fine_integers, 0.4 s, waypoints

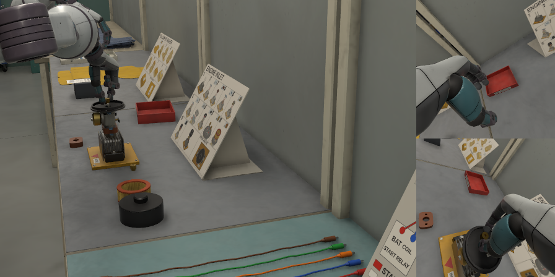R 593 -66 203, 0 0 -100, 71 70 0, 8, tips 22 38 153, 24 79 155, 9 55 80. L 608 360 314, 0 0 -100, -100 0 0, 70, tips 21 -13 153, 34 -103 155, 9 -103 154. Base. Camera 382 -1827 628, 28 91 -31, 95 -31 -3
59287,-6562,20269,-12137,-28941,-31,829,2195,3821,15269,2350,7875,15466,896,5505,7956,60750,35981,31427,-22214,22202,51,6999,2137,-1258,15336,3363,-10290,15466,884,-10304,15421,0,0,0

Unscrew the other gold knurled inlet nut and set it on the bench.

59220,-6477,21699,-20516,-23772,-36,964,2201,3709,15270,2350,7967,15465,898,5430,8948,60747,35993,31418,-22215,22201,51,7046,2154,-1213,15342,3360,-10296,15477,880,-10290,15434,8,-11,0
